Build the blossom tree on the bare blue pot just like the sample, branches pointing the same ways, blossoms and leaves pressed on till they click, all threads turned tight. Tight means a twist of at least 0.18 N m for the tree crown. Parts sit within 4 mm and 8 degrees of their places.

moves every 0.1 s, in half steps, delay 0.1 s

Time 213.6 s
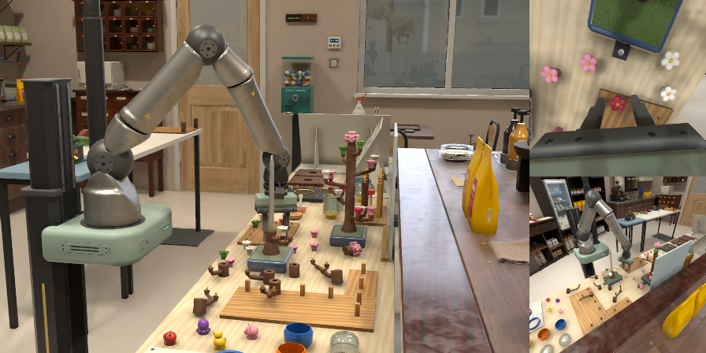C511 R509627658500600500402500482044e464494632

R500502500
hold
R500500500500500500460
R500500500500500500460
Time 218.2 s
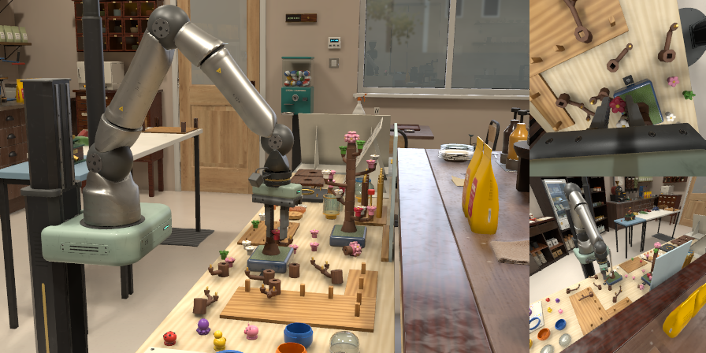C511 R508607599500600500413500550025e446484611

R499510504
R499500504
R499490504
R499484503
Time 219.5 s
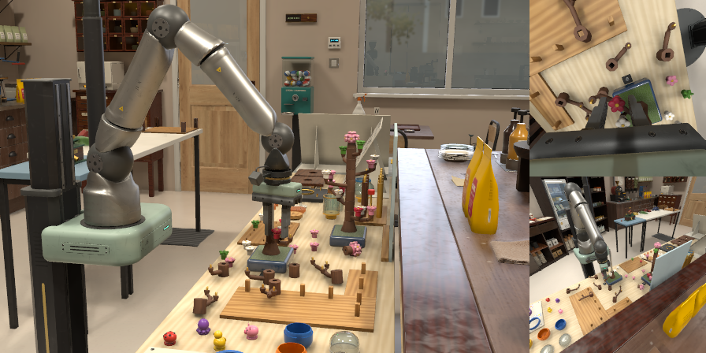C511 R508606600500600500413500550034e445484611

R502484499
R497470499
R491460499500502500500
R480460498498506501510
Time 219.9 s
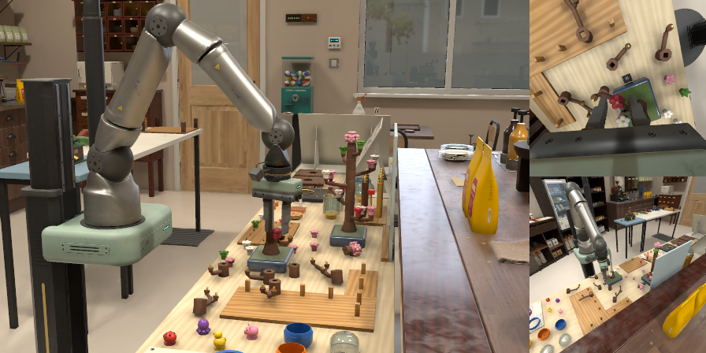C511 R508603599500600500413500550034e443482612

R460478498496514501500
R440498502498522501500
R430520518502526499500
R427536534503530497500
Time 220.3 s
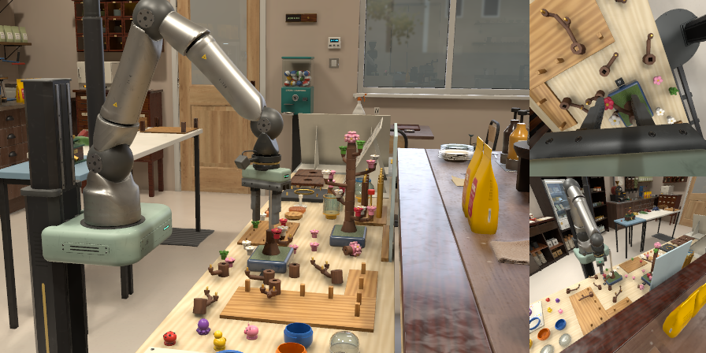C511 R502597599499600498417500556044e435478616

R432546549503532497500
R439552559503530497500
R451556556502526499500
R462556546499522503500
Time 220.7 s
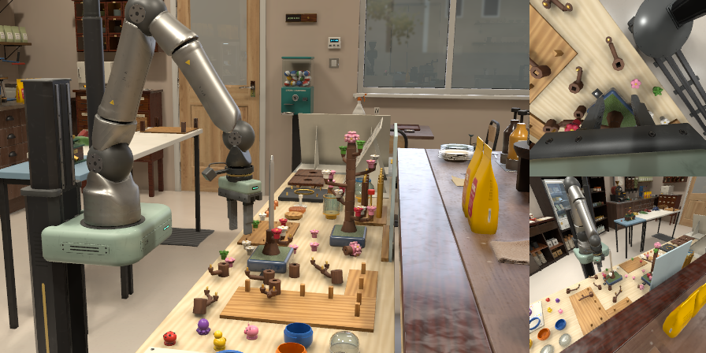C511 R485607609502600501435501576044e431476620

R478550528499514504500
R490540514
R497522503
hold
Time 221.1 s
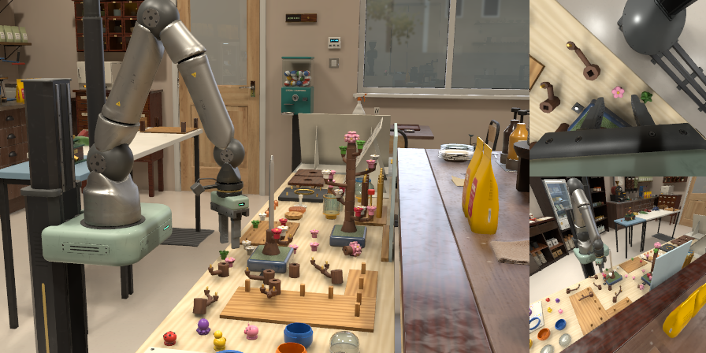C511 R479618616500600500443500582044e438479620

R500500500
hold
R500504500
R502516499
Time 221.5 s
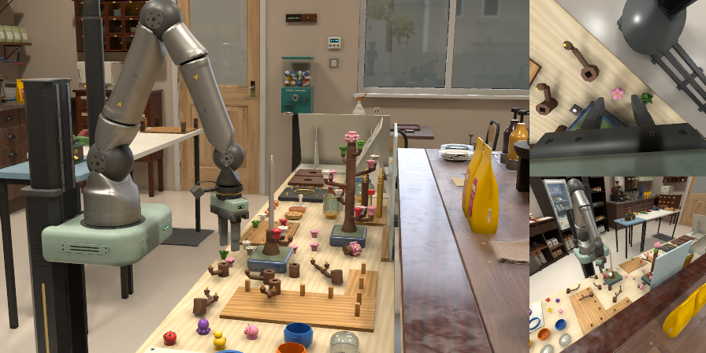C511 R479619616500600500443500582044e439479620

R502530499
R502538499
R500540500
R500534500
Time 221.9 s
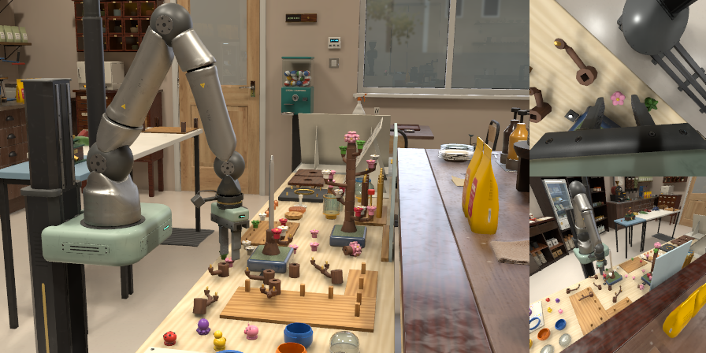C511 R479626616500600500443500582044e445482619

R499524498
hold
R500502500
hold
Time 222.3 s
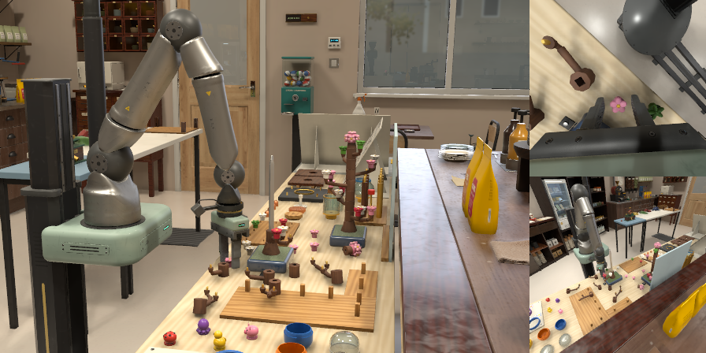C511 R479630616500600500443500582044e451485618

R500500500498500501460
R500500500498500501460
R501500502500500500461
R500500500
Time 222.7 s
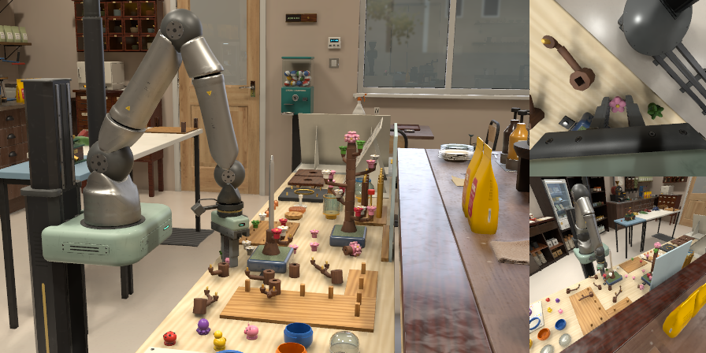C511 R479630616500600500443500582025e451485619

hold
hold
R500482500
R503462497500504500500
R516442484500512500500
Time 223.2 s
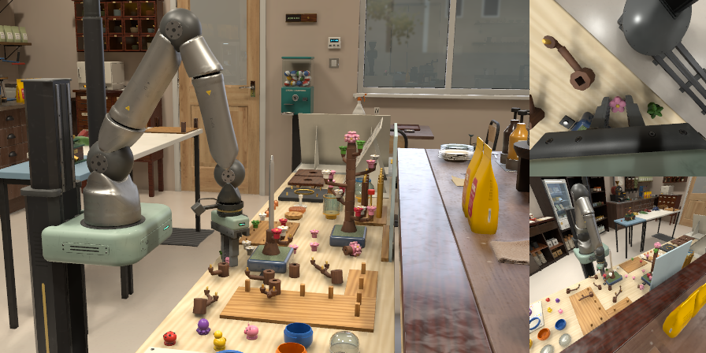C511 R479630616500600500443500582025e450484619

R530428469500520500500
R542422459500524500500
R552424454500524500500
R561430449499524498500
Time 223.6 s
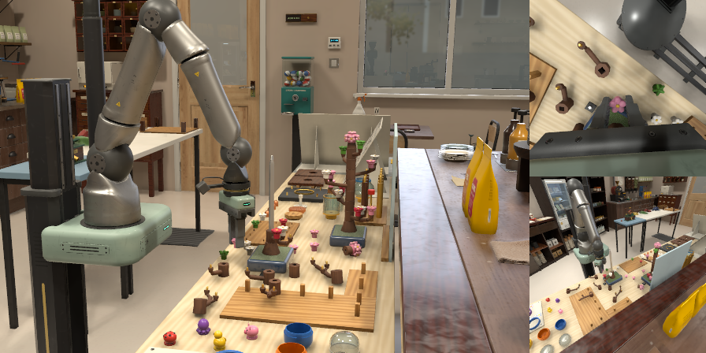C511 R484616611500600500453500588025e438479620

R565438448499524496500
R572446450497526499500
R577452452498528501500
R579464464501526502500
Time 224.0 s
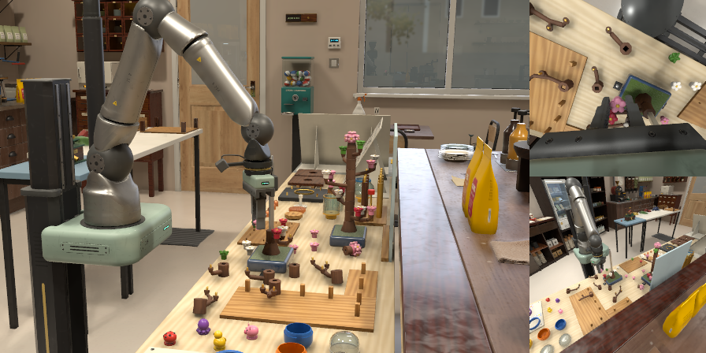C511 R499599599501600499472501596025e436478619

R572476475503522501500
R553498487502514499500
R530514495500506500500
R512514498500502500500
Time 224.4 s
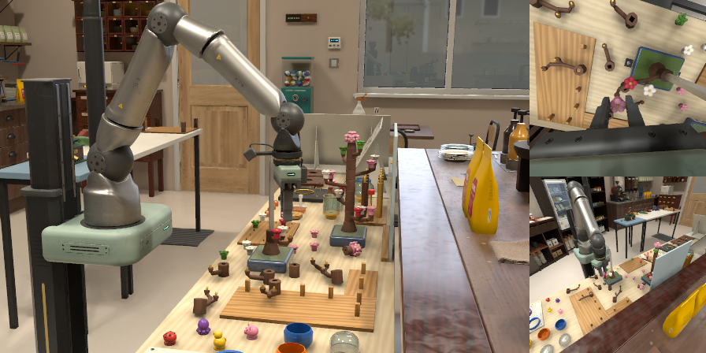C511 R514594593500600500488500599025e445482616

hold
hold
hold
R500512500
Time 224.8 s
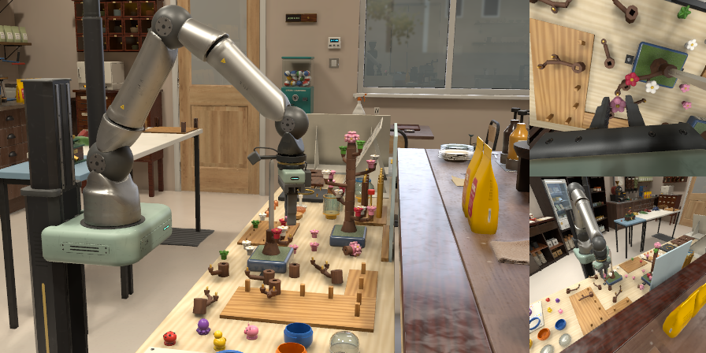C511 R516596593500600500489500599025e447484615

R500522500
R500526500
R498524501
R500522500
